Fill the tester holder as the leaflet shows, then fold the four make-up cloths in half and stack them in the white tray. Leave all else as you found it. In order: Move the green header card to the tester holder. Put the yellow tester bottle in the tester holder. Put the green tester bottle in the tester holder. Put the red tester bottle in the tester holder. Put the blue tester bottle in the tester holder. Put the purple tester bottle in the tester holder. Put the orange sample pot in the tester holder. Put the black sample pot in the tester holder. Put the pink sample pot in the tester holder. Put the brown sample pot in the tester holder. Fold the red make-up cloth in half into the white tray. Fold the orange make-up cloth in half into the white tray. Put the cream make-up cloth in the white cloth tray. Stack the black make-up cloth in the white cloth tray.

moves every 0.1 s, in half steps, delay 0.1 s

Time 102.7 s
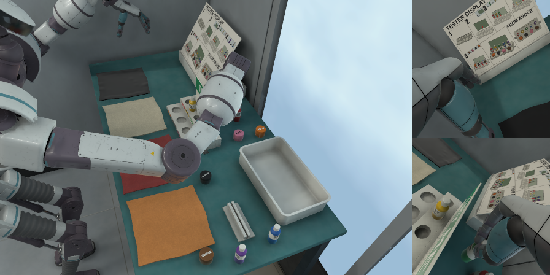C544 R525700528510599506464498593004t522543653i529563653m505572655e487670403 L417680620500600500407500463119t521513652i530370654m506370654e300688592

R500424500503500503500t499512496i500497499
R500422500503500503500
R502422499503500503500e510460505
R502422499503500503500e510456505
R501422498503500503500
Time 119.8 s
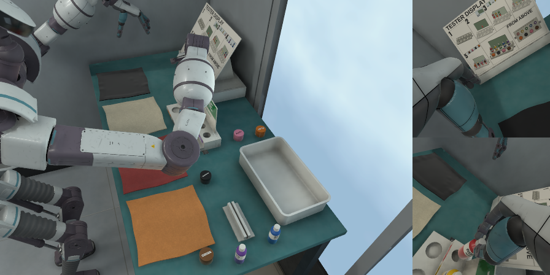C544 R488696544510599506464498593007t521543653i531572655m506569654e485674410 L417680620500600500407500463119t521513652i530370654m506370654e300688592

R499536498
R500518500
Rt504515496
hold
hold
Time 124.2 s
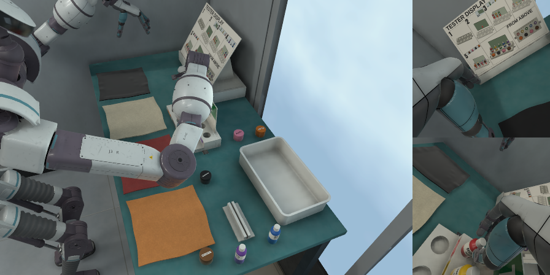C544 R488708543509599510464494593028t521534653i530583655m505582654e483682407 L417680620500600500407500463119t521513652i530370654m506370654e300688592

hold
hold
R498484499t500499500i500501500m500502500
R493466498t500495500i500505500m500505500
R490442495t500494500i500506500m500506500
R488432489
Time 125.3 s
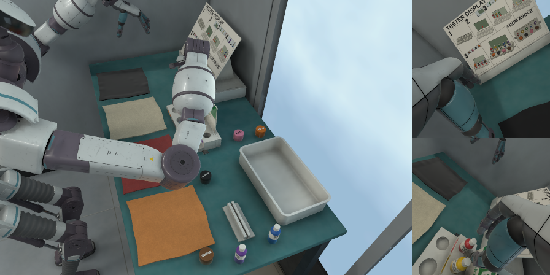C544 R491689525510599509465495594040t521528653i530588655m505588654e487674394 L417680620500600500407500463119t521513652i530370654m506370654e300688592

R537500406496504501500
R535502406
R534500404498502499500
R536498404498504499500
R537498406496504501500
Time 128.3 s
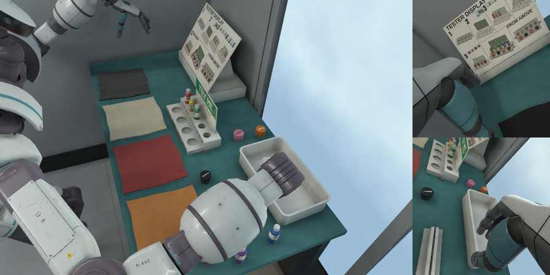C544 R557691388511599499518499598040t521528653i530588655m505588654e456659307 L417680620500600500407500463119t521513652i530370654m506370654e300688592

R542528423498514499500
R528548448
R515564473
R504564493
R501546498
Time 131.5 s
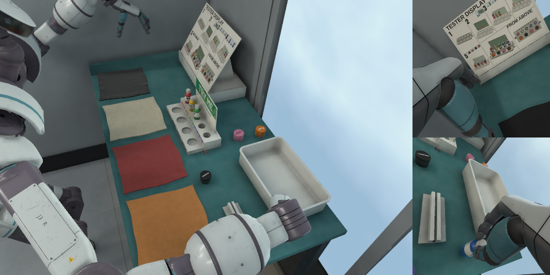C544 R565715377512599497524500597012t521539654i530573654m506571655e454665307 L417680620500600500407500463119t521513652i530370654m506370654e300688592

Rt501510498i500495499m500500499
Rt501514496i500492498m500499498
Rt501512497m500497499
hold
hold
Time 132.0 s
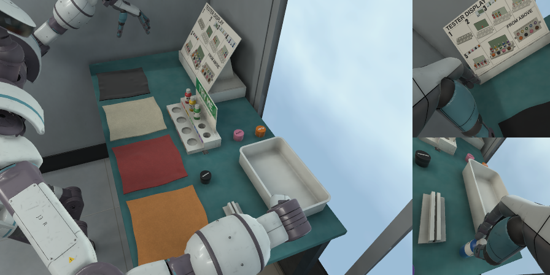C544 R565715377512599497524500597009t521543653i530572655m506571654e454665307 L417680620500600500407500463119t521513652i530370654m506370654e300688592

hold
Rt501510497
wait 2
R500486500
R500470500
R500448500i499491497m501496498
R500436500i499492497
R497424505t501511497i499491497
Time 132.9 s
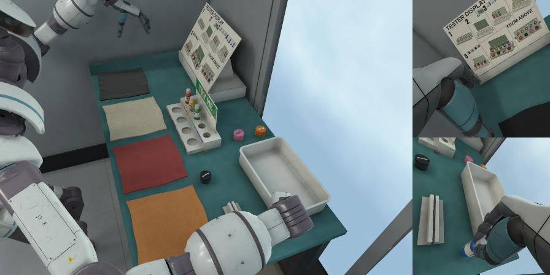C544 R565708377512599497524500597009t521542653i530572655m506571654e455663307 L417680620500600500407500463119t521513652i530370654m506370654e300688592

R492420515t501513497i500490497
R479430535t502514496e504480499
R468448553502496499500e501484498
R461470564502486499500m500496498e505492503
R458486569502478499500i499490496
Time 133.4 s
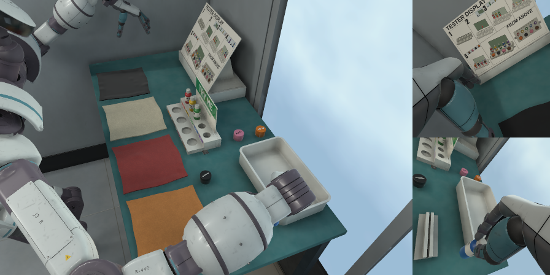C544 R560692385512599498522500598008t521543653i531571655m506571654e456658307 L417680620500600500407500463119t521513652i530370654m506370654e300688592

R457498573501478502500
R455504574501480502500
R455502572501482502500
R453502574502484501500t502512497i499492497m500496499
R453500574502484501500t502509497i499493498m500497499
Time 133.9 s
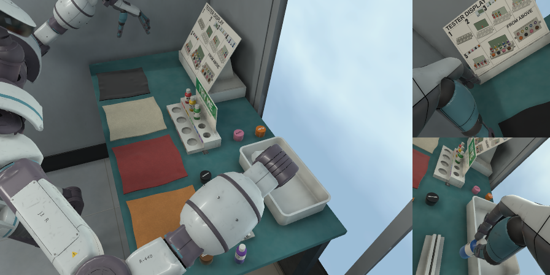C544 R548691403512599500504500600008t521543653i530571655m506571654e459662311 L417680620500600500407500463119t521513652i530370654m506370654e300688592

R455502574502484501500t502511497i499492497e514508519
R455500574502484499500t502513496i500491497m500496498
R455500574500484500500t502514496i500490496
R453502574501484502500
R456502576502484501500
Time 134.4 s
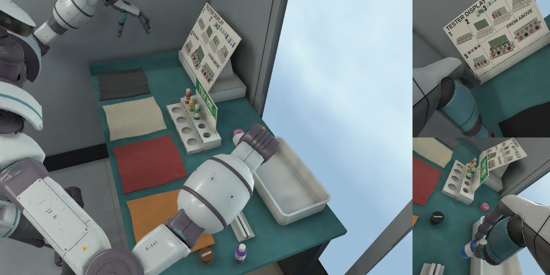C544 R537691422512599502490499599008t520542653i530571654m505571654e463665317 L417680620500600500407500463119t521513652i530370654m506370654e300688592

R455502574502484501500t503514496
R455502574500484500500e523512535
R453502574500482500500e523512537
R455502574502480499500e525514543
R456500576502478501500e527516548
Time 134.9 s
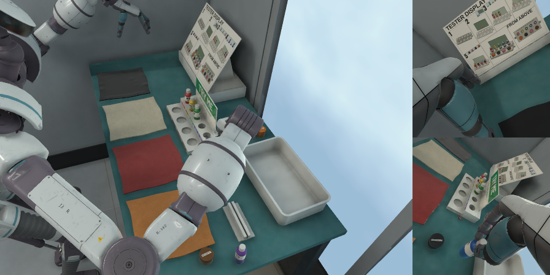C544 R525692441512599505475499597008t521542653i530571654m505571654e469669327 L417680620500600500407500463119t521513652i530370654m506370654e300688592

R460502577502478501500
R461502578501486502500
R463502580
R466500581
R468502582
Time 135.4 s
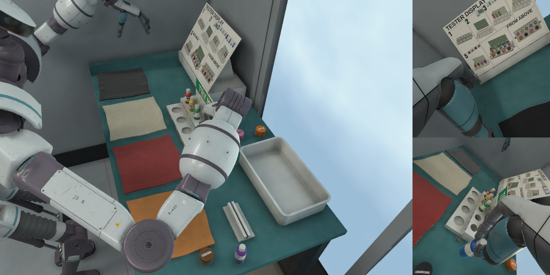C544 R515693462510599506464498593008t521542653i530571654m505571654e476673341 L417680620500600500407500463119t521513652i530370654m506370654e300688592

R473502583502500499500e523506558
R474502583
R477500584
R477502584
R479502585
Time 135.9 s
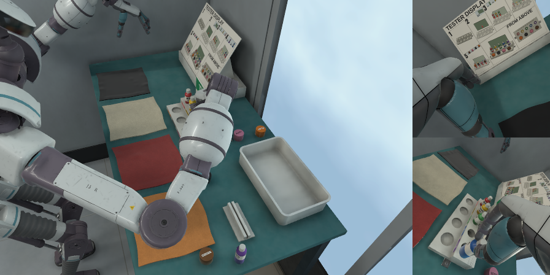C544 R508693483510599507464498593008t521542653i530571654m505571654e482675358 L417680620500600500407500463119t521513652i530370654m506370654e300688592

R480504581
R485516569e510506555
R489530553e505510538
R498538528
R501534510
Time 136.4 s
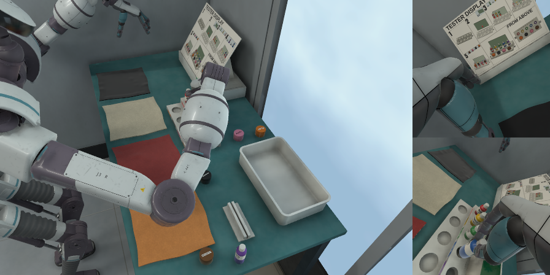C544 R504697501510599506464498593008t521542653i530571654m505571654e484677371 L417680620500600500407500463119t521513652i530370654m506370654e300688592

R502520499
hold
hold
hold
R501500502
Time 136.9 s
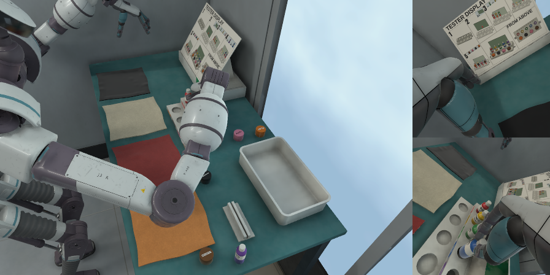C544 R504701501510599507464497593008t521542653i530571654m505571654e483679370 L417680620500600500407500463119t521513652i530370654m506370654e300688592

R499502502
R499506502499500498500
R499506502
R499506502
R500504500
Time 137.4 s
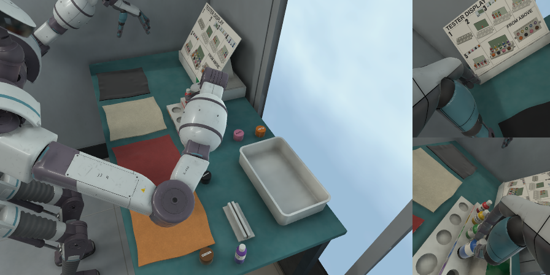C544 R504703502511599507464498593008t521542653i530571654m505571654e483679371 L417680620500600500407500463119t521513652i530370654m506370654e300688592

R500504500
R500502500
R500504500
R500506500
R500510500
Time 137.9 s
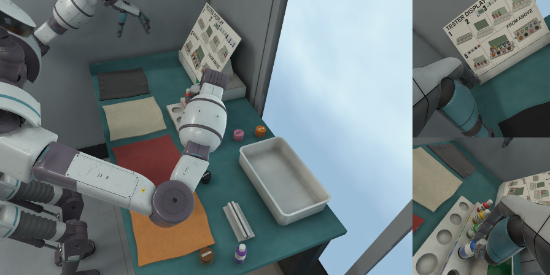C544 R504704502511599507464498593008t521542653i530571654m505571654e483680371 L417680620500600500407500463119t521513652i530370654m506370654e300688592

R500510500
R499510498
R499508498
R500510500t504514496i499489497
R500510500
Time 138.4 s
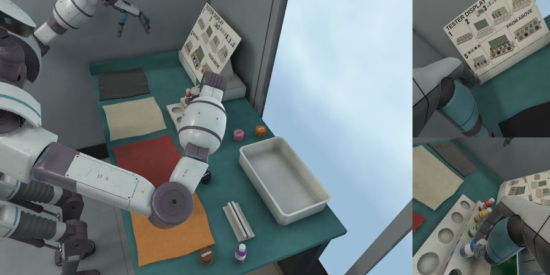C544 R504706501511599507464498593008t521542653i530571654m505571654e483681370 L417680620500600500407500463119t521513652i530370654m506370654e300688592

R500510500
R500508500
R500508500
R500510500
R500510500
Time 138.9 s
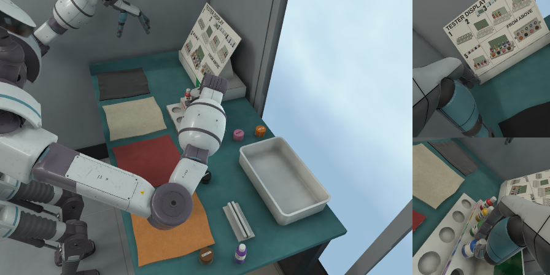C544 R504708502511599507464498593008t521542653i530571655m505571654e482682370 L417680620500600500407500463119t521513652i530370654m506370654e300688592

R500500500
hold
hold
hold
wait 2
Rt503513496i499490496m501497499
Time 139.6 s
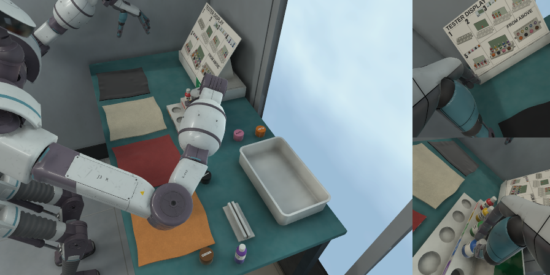C544 R504708502511599507464498593009t521542654i530571655m506571654e482682370 L417680620500600500407500463119t521513652i530370654m506370654e300688592

Rt501506499i500496499m500499500
Rt500499500i500501500m499500500
Rm500501500
Rt500499500i500501500
Ri500501500m500501500
Rt500498500i500502500m500502500
Rt501495500i500507500m500507500
Rt501492499i500511499m500512499
Rt501494499i500508499m500508500
Rt500497500i500504500
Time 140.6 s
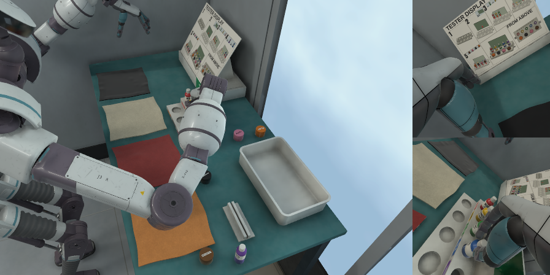C544 R504708502511599507464498593026t522535653i530581655m505581654e482682370 L417680620500600500407500463119t521513652i530370654m506370654e300688592

hold
Rt500501500
Rt500501500i500499500
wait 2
R498484499t500497500i500503500m500502500
R495466497t500494500i500506500m500506500
R494444493
